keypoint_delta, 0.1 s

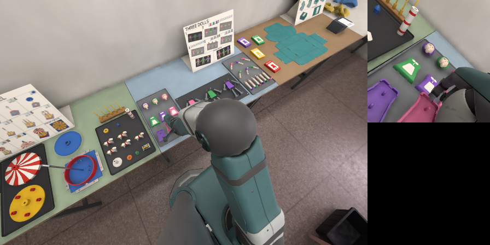R -83 741 306, -1 100 0, -52 0 86, 42, tips 15 7 124, 15 85 125, 7 44 65. Base. Head 53 66. Camera 1601, 0 91 41, 100 0 0

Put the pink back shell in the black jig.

R468471522494500513506500486t501514499i501487499m500500499 B500500500 E500500
